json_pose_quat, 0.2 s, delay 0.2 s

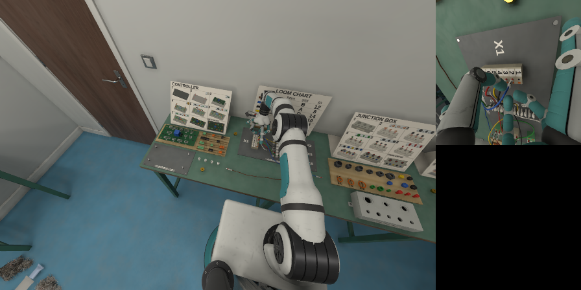R 705 107 924, -28 -1 -96, 45 -88 -12, 18, tips 0 -17 133, 112 -36 129, 10 13 132, -10 14 133, -113 -37 129. Base. Camera 13 206 1760, 53 14 -84, 25 -97 0
{"arm": {"position": [0.705, 0.107, 0.924], "rotation": [0.028, -0.960, -0.239, 0.140], "gripper": 0.018, "thumb": [0.000, -0.017, 0.133], "index": [0.112, -0.036, 0.129], "middle": [0.010, 0.013, 0.132], "ring": [-0.010, 0.014, 0.133], "little": [-0.113, -0.037, 0.129]}, "base": [0.000, 0.000, 0.000]}

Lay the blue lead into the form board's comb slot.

{"arm": {"position": [0.712, 0.111, 0.951], "rotation": [0.024, -0.960, -0.254, 0.116], "index": [0.112, -0.036, 0.130], "little": [-0.113, -0.037, 0.130]}}
